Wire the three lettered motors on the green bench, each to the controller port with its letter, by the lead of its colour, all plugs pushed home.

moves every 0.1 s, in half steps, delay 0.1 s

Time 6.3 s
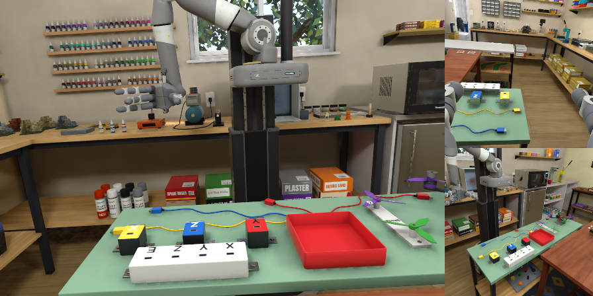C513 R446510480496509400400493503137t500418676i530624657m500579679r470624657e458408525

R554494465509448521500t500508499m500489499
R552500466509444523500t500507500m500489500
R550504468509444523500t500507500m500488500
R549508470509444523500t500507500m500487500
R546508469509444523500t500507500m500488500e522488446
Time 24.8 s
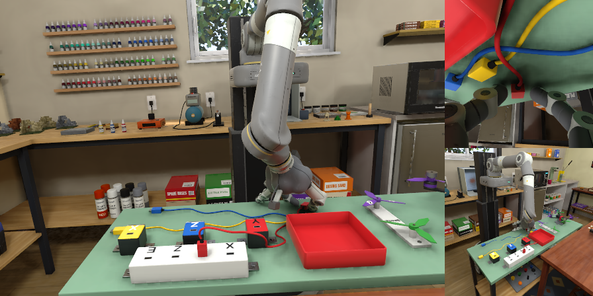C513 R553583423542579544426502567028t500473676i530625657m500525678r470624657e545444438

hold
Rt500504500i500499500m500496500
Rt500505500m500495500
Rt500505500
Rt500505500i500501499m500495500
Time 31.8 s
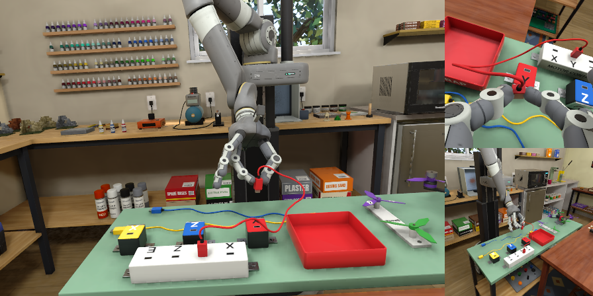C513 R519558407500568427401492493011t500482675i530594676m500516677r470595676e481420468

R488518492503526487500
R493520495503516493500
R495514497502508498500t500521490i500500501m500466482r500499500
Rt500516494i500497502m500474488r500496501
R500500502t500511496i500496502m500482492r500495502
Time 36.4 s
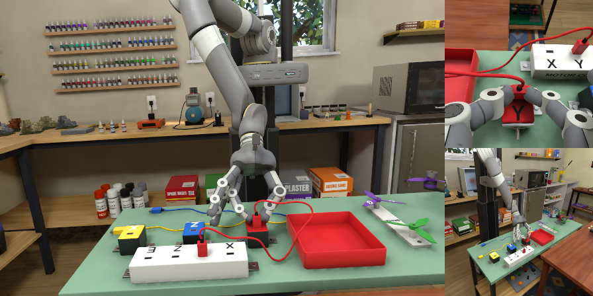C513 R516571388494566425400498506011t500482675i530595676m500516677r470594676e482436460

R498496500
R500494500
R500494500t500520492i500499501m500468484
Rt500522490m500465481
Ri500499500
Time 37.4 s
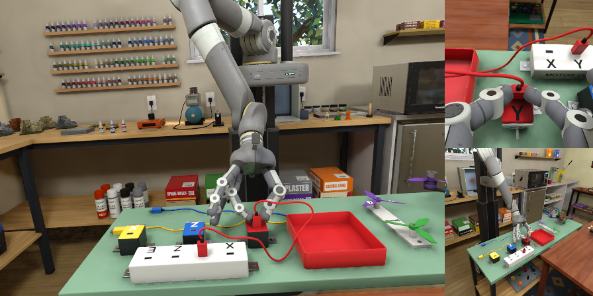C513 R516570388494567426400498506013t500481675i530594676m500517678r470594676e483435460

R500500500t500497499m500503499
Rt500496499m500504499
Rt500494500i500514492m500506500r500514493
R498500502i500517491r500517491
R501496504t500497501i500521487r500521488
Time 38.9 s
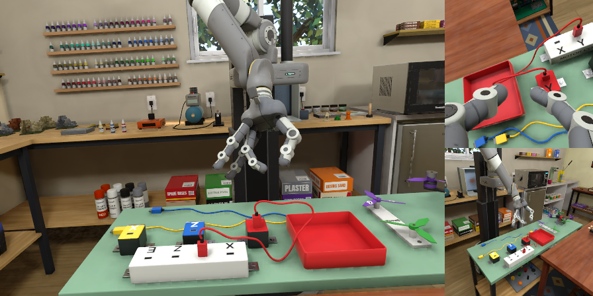C513 R532545400505573431419543540029t500473676i530625657m500525678r470622660e477415475

R548510514515540447500
R548514514517540447500
R548518514519540448500
R546520514519540448500r500503497
R548522512521540450500
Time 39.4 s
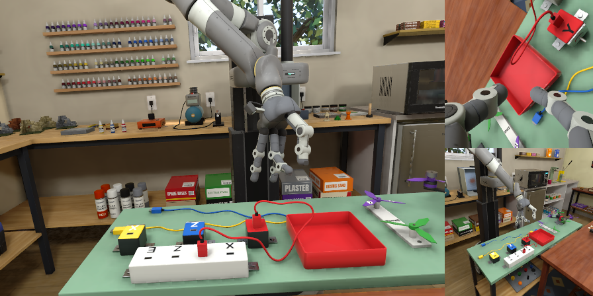C513 R544548404516577439464562570029t500473676i530625657m500525678r470621660e468429478

R548524512524540451500
R547528510524540451500r500503497
R547530510524540451500
R546532512526540453500
R547536510529540454500r500503497
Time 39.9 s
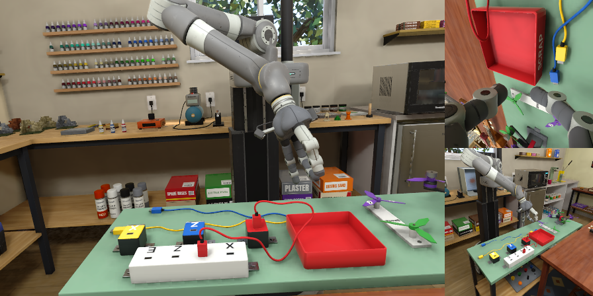C513 R558556407531580448524547585029t500473676i530625657m500525678r470619662e461450479

R547538510529538456500
R541540509528536459500r500503497
R535538508523532464500r500507494
R530536507520526471500
R522534505514516482500
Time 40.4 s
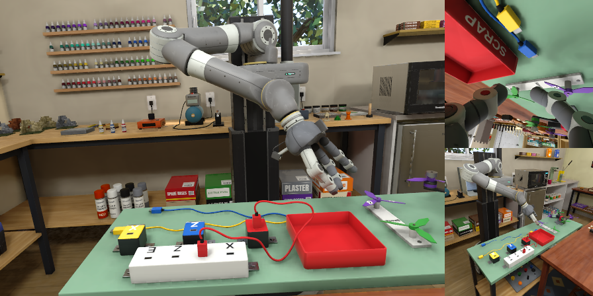C513 R570567410545577455564508576029t500473676i530625657m500525678r470620662e460473483

R513532503508508490500r500503497
R506518501503504495500
hold
hold
R500514500495500497500
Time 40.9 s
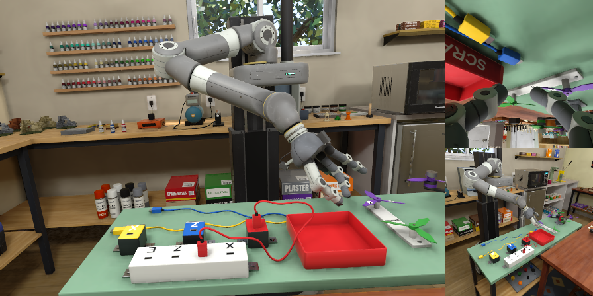C513 R572572410547577456569499572029t500473676i530625657m500525678r470624657e460479483

R500528500492500494500
R498534500492498494500
R498532500495498495500
R500528502497500497500
R499520504
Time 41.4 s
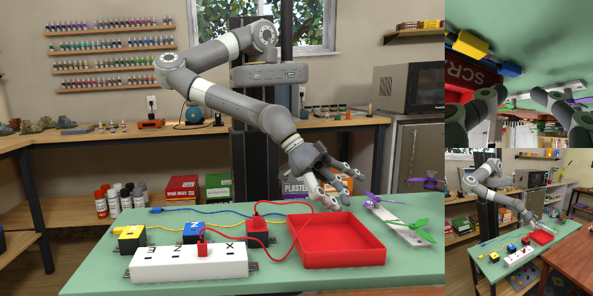C513 R572579410551572453569499573029t500473676i530625657m500525678r470624657e460490490

R496508517
R493502530
R492500539
R492500537
R494500536
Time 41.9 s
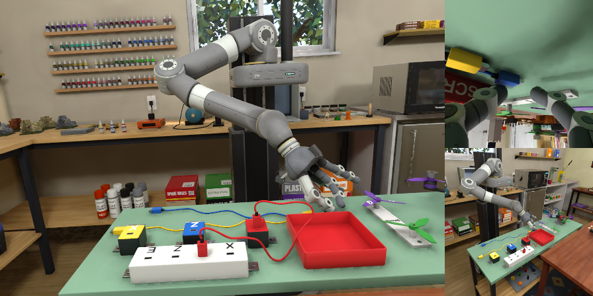C513 R571581417551572452569499573029t500473676i530625657m500525678r470624657e457492497

R494502536
R492502537
R492500535502498500500
R485502516502486500500t500499500
R478502495500472498500
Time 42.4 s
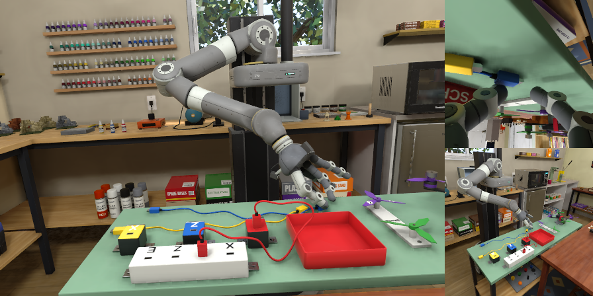C513 R569581427552572454567499574029t500473676i530625657m500525678r470624657e454489502

R478502486499462496500
R484500485499458496500t500499500
R488500484499456496500
R491500486497454497500
R493498487497452497500
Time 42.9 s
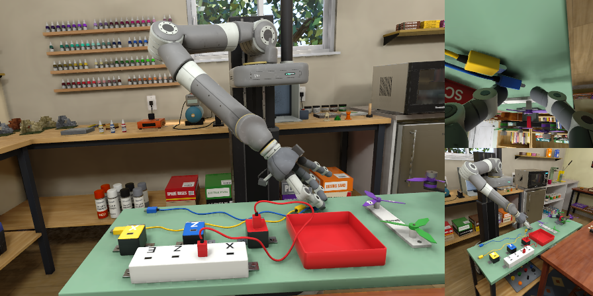C513 R564582424569569478532499595029t500473676i530625657m500525678r470624657e466455472

R493498489499450496500
R495500489499448496500
R496502491499448496500e577492441
R496502493499448496500
R497502495499448496500
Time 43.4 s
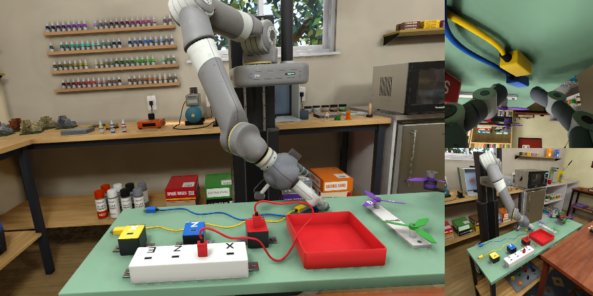C513 R563581423575566509488500599029t500473676i530625657m500525678r470624657e489448452

R501504494497452497500
R503506493497456497500
R501506496500466498500
R500510498500482498500
R500510498
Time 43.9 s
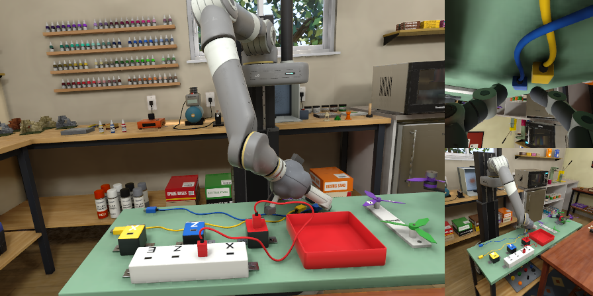C513 R562583422567564536451503587029t500473676i530625657m500525678r470624657e502454445

R500506500500500500500
hold
hold
R489498498501512496500
R481498496502520491500
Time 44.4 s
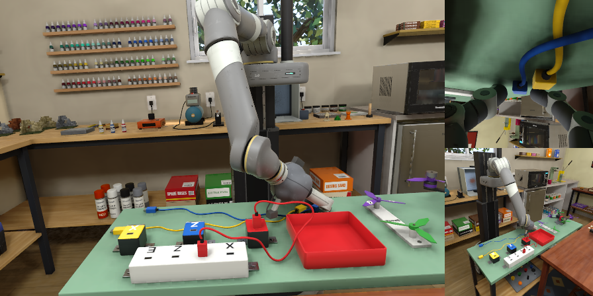C513 R562584422568564536451502587029t500473676i530625657m500525678r470624657e500455446

R481500496503516493500
R487504497503508495500
R496504499502504498500
hold
R500502500
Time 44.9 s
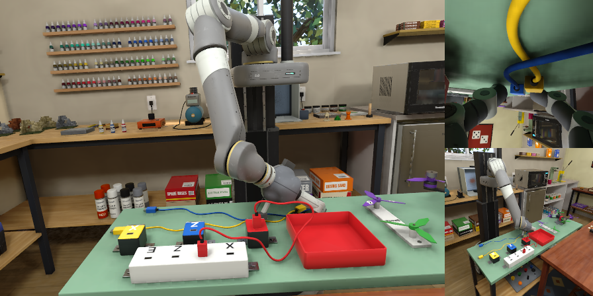C513 R558584421574560530461502592029t500473676i530625657m500525678r470624657e495457448

hold
Rt500504500m500496500
Rm500495500
Rt500505500
Rt500505500m500495500
Rt500505500m500495500
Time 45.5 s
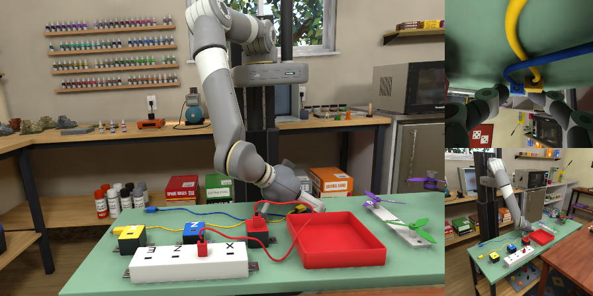C513 R558584421574560530461502592022t500476676i530625657m500521678r470624657e495457448

Rt500505500
Rt500505498i500498502m500492497r500498502
Rt500511496i500493506m500484493r500493506
Rt500513495m500480491
Ri500493506m500482493r500492506
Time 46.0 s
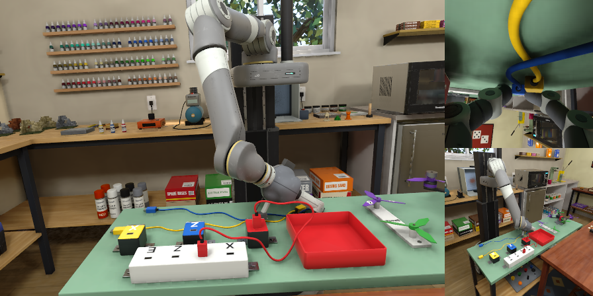C513 R558584421574560530461502592013t500480675i530623658m500517677r470620661e495457448

Ri500492506m500482493r500492506
Ri500492506r500492506
Rt500511496r500492505
R500498502t500513495i500492506m500479491r500492505
R501478514t500521490i500492506m500468483r500492505e484476510
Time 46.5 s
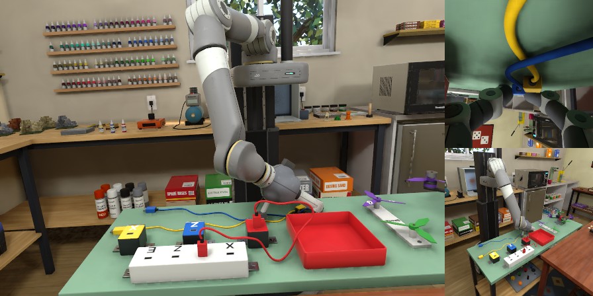C513 R558584421574560530461502592013t500480675i530618662m500516677r470608669e495456448

R502454528t500524489i500492506m500464480r500492505e477450516
R494422545t500522490i500492505m500466482r500492505e473416525
R487402552498498500500t500516494i500492505m500474488r500493504e471394535
R477402542488494509500t500515495i500492505m500475489e474380547
R465408528477488517500t500519492i500492505m500470485r500498501e495370548
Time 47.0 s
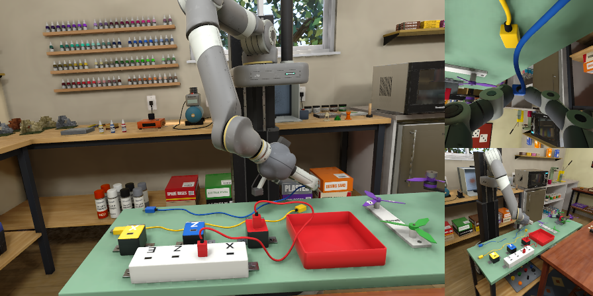C513 R556566431573562529460504592012t500481675i530607670m500516677r470599675e488432457

R456424512464480523500t500521490i500492504m500466482e512372551
R450446495451472528500t500524489i500493504m500462479e516386554
R447462481444468525500t500523489i500495502
R440470473443468521500i500496502
R434478464446466516500
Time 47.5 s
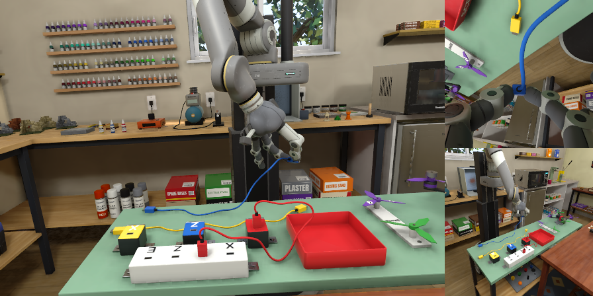C513 R542550430552585510438529573011t500482675i530597676m500516677r470597676e489404472

R428486455448464514500
R421492448452464513500
R417496441456466514500
R413502436460468515500e451526530
R411508432465472518500e457530520
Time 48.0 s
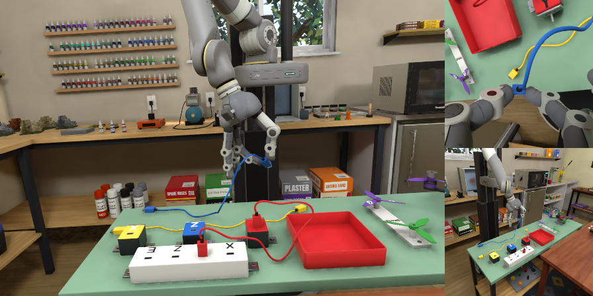C513 R521547416540590484414543529011t500482675i530595676m500516677r470597676e478405483

R410512430468478522500
R412516428468484524500
R414520427469490526500
R414522427471494527500
R416526427471498527500
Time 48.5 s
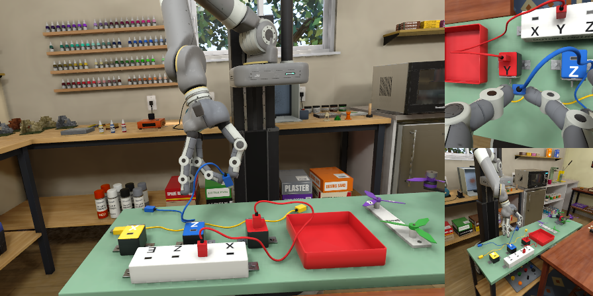C513 R495551395525589463404527501011t500482675i530595676m500516677r470597676e472413482

R420530428473500527500
R430532438476502522500
R443532449481504517500
R461530466488506511500
R476528477493506506500
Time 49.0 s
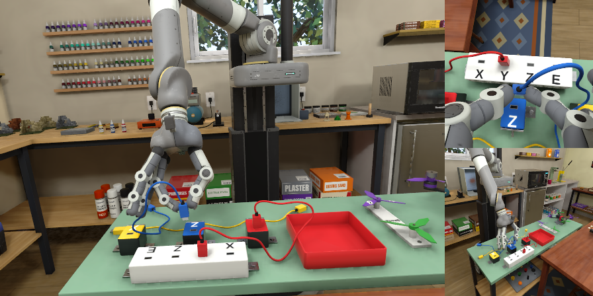C513 R475559378508583445400507496011t500482675i530595676m500516677r470597676e470424476

R489518488
Rt500519492i500499500m500467483r500499500
Rt500514495i500496501m500475489r500498501
Rt500510497m500482493r500498501
R502502500i500499501r500498501
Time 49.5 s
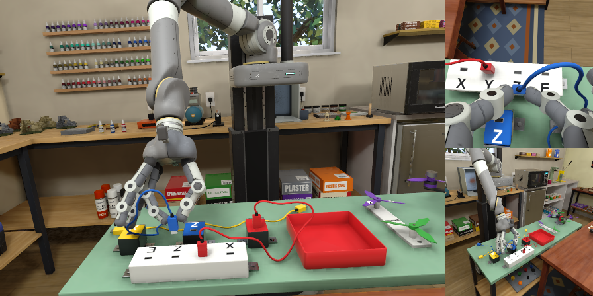C513 R473562376505582443400505498012t500481675i530592677m500517678r470596676e470427475

R503502487i500502500r500499500
R506500472
R508502463500502500500
R506504464500504500500
R504510474500504500500
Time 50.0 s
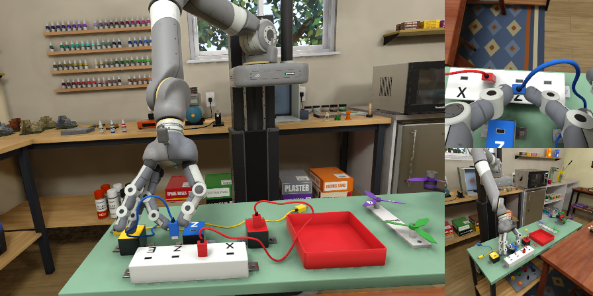C513 R474563369505582443400505499012t500481675i530594677m500517678r470595676e474429470

R503516485
R502518491498502500500
R499514496
R500512500
R500512502
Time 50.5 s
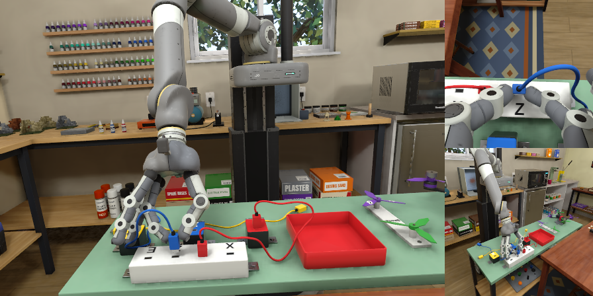C513 R475567366504582442400505501012t500481675i530594677m500517678r470595676e475433467

R500512500
R500508500
R500506500
R500508500
Rt500512495i500501499m500480491
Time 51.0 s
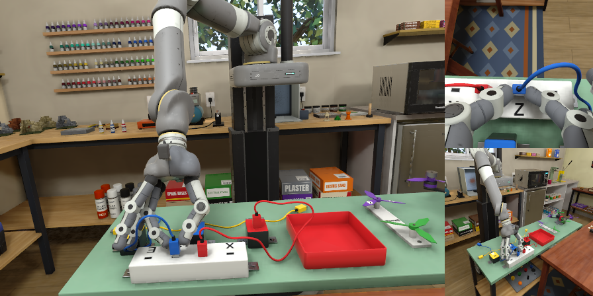C513 R474569366503581442400505501012t500481675i530594677m500517678r470595676e474435467

Rt500515494m500476489
Rt500518492m500472486
Rt500520491m500468484
Rt500523489m500463480
Rt500524489m500461479
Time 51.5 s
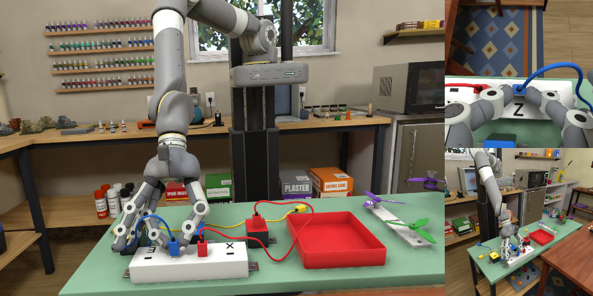C513 R474569366503581442400505501011t500482675i530595676m500517678r470595676e474435467

R502504502
hold
hold
R502504500
hold
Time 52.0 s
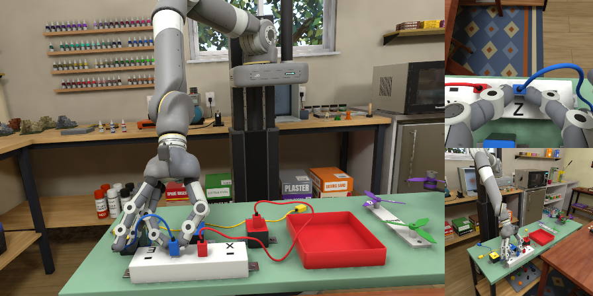C513 R474570366503581442400505501011t500482675i530595676m500517678r470595676e474435467

Rr500505498
Rr500515492
Rr500515491
Rr500515491
Rr500514490
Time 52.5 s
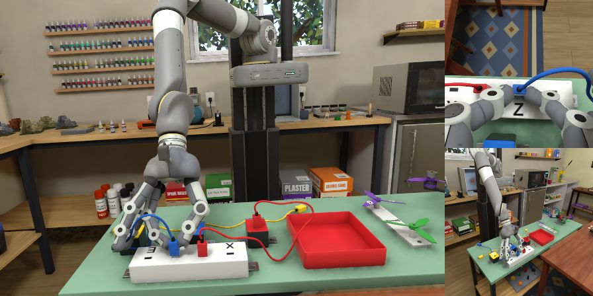C513 R474570366503581442400505501011t500482675i530595676m500517678r470609669e474435467

Rr500514489
Rr500512490
Rr500509492
hold
hold
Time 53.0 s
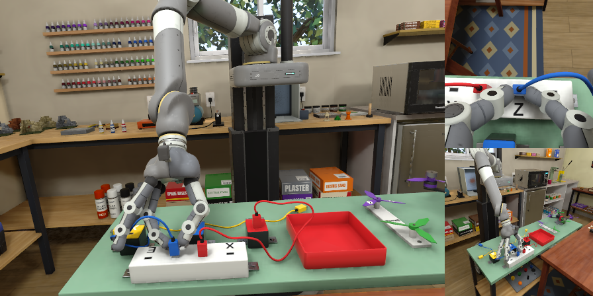C513 R474570366503581442400505501011t500482675i530595676m500517678r470625656e474435467

hold
hold
R502508500
R502512500
R502514500
R502516500
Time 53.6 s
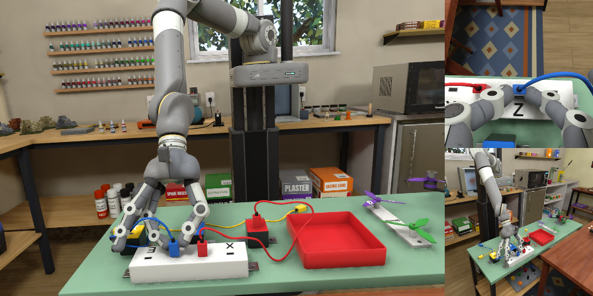C513 R474571366503581442400505501011t500482675i530595676m500517678r470626656e474436467

R502516500
R502516500
hold
hold
R502508500
R502500500
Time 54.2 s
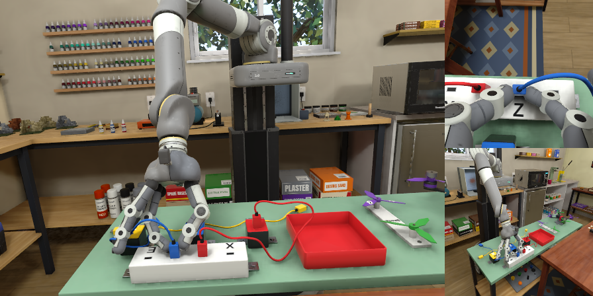C513 R474571366503581442400505501011t500482675i530595676m500516678r470626655e474437467

R502496500
R502494500
hold
hold
R500496502500500498500t500489501i500530481m500509500r500499501
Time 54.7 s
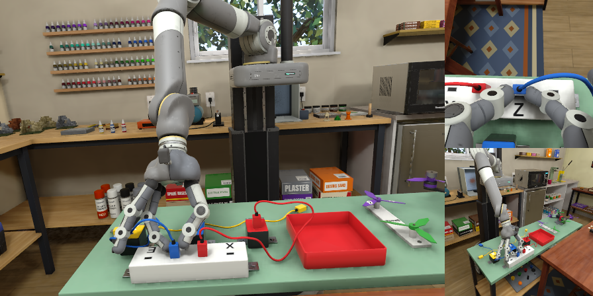C513 R474571366503582442400505501011t500482675i530595676m500517678r470626655e474436467

R500498502t500487501m500511500
Rt500486501m500512500
Rt500492501
R500502500t500499500m500501500
Rt500502500m500498500
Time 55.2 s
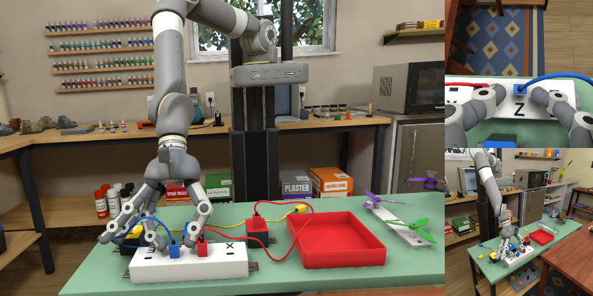C513 R475571366504581442400506501034t500471676i530624657m500528678r470625656e474436467

R500500500m500497500
R500494502t500502500
R498478517t500501500
R495460534
R490444556498508492500
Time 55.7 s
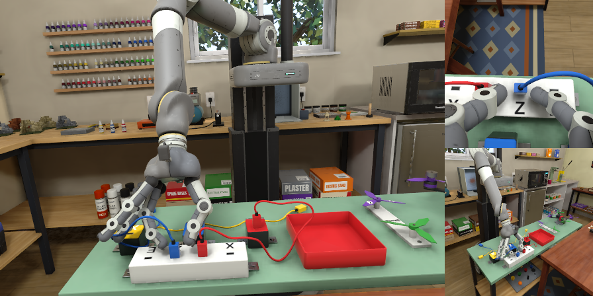C513 R474567369504581442400506501029t500473676i530624657m500525678r470625657e473431470

R485440569498516482500
R481456568493528471500
R481476560487540460500
R481490553483550461500e432530600
R479494550480554466500e448532586
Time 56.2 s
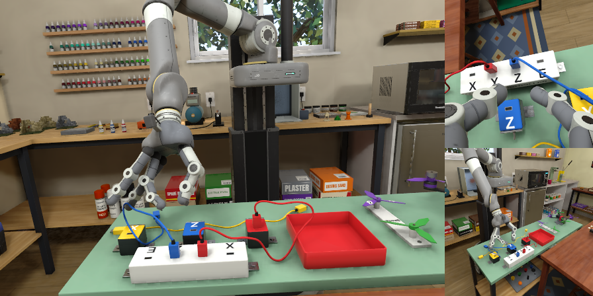C513 R470556386507576435408530526029t500473676i530624657m500525678r470624657e458427495

R484498549480558474500e463528564
R483502551484560483500e478522540
R482506547490562494500e494512508
R484508545495562503500e505512476
R485510542502560508500e522502444
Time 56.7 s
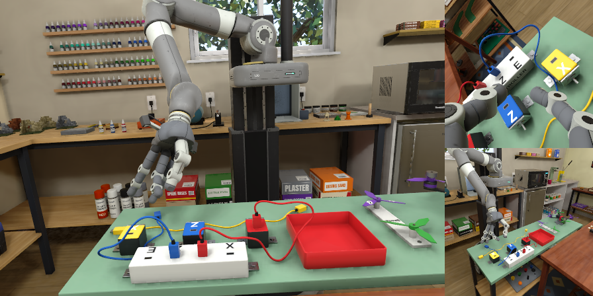C513 R464556400474565429444549566029t500473676i530625657m500525678r470625657e453432502

R486512538507560511500
R485512534511560512500
R487512532513558511500
R488512527515558511500
R487514525516562509500
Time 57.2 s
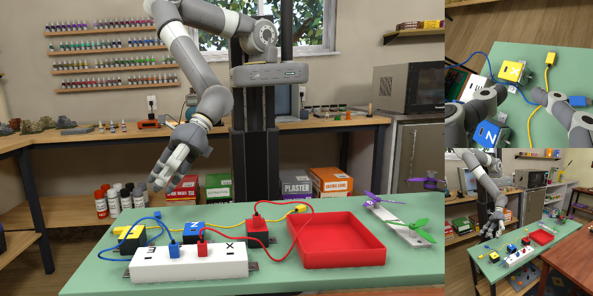C513 R459558410439566456479540589029t500473676i530625657m500525678r470625657e461435483

R487514524518564506500e547524426
R487512524519566502500e543526437
R485514524518566498500e542526443
R485516522518566496500e536532453
R485518522517568494500e525542466
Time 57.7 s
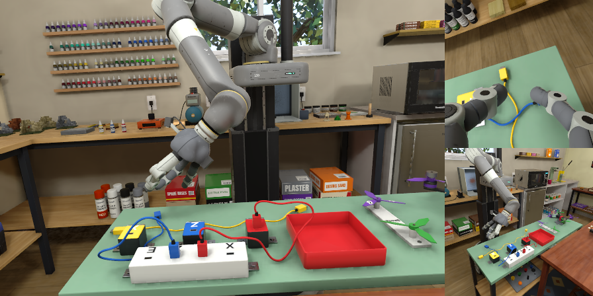C513 R454562419428568509535525590029t500473676i530625657m500525678r470625657e472442468

R481518523514568491500
R481520523511566487500
R481522523511562485500e506556488
R480524521509556484500e498560498
R481526523505548487500
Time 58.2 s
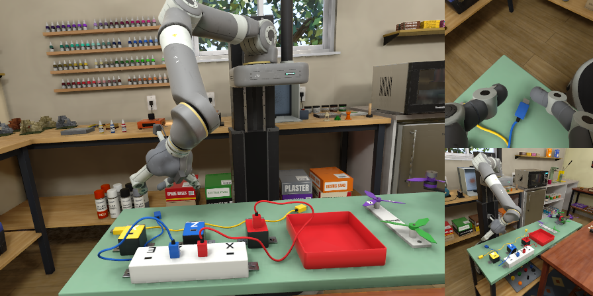C513 R450568427461571558586506550029t500473676i530625657m500525678r470625657e474456463

R482526521504538489500
R489528515503524493500
R492526510502512498500
hold
R500504502498502500500
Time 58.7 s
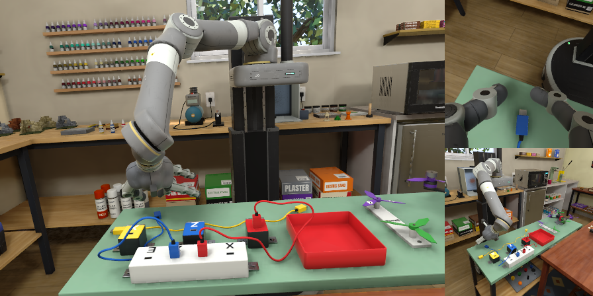C513 R447574431478572566595500531029t500473676i530625657m500525678r470625657e475465463

R500500500498500500500
hold
R503500495
R512504479496502499500
R521510465492504500500
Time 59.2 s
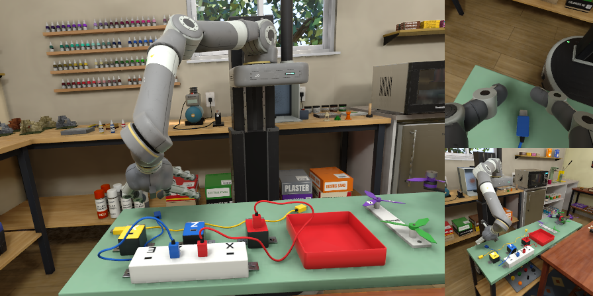C513 R448575430479572566595500531029t500473676i530625657m500525678r470625657e475466462

R524516460492504500500
R523522464492502500500
R515526476
R509526484
R505524493498500500500
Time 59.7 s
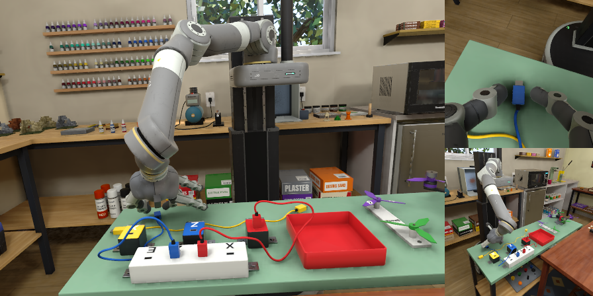C513 R453581421481576562596502528029t500473676i530625657m500525678r470625657e482473458

R503516497
hold
R500502500r500498502
hold
hold
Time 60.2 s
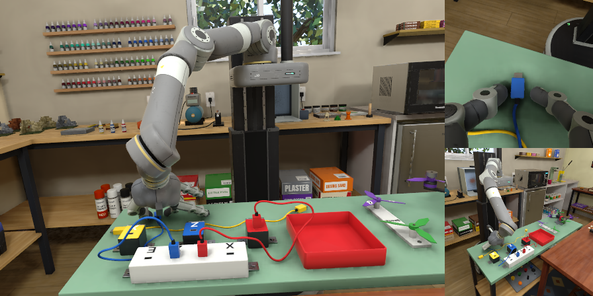C513 R453583420481577561596502528029t500473676i530625657m500525678r470625657e482474458

Rt500504500m500495500r500500501
hold
Rt500505500
Rt500505500m500495500
Rt500505500m500496500
Rt500501500m500499500
